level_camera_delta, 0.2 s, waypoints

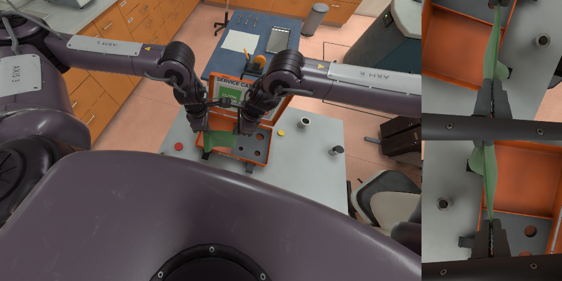R 99 493 265, -21 98 1, 8 0 100, 3. L -15 493 274, 21 98 -2, -8 0 -100, 2. Base. Head 18 65. Camera 1497, 0 91 42, 100 0 0

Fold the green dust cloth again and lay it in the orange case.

R498500500500500500499 L498500500500500500498 B500500500
